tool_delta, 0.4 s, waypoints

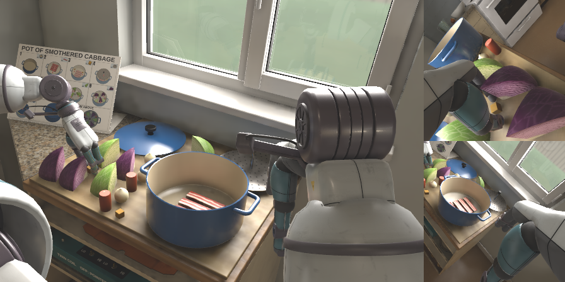R 143 377 462, 0 100 1, 11 -1 99, 119, tips 21 -14 152, 30 130 154, 6 130 154. L -330 638 947, 11 98 13, -76 0 65, 17, tips 22 -32 153, 23 -85 155, 8 -54 93. Base. Camera 672, 4 48 88, 100 -9 0

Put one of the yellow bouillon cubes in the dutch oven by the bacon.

R500500500t500500500i500500500m500500500 L500500500500500500486t500490500i501509500m499500499 B500500500
